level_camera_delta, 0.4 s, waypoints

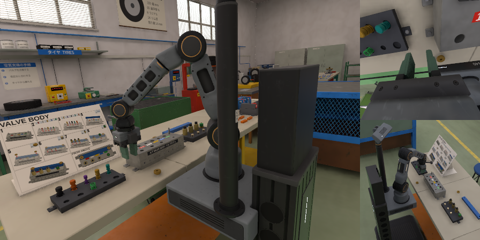R -229 316 760, -1 100 1, 67 0 75, 29. Base. Camera 1262, -2 24 97, 100 7 0

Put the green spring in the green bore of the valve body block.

R406520400499500501499
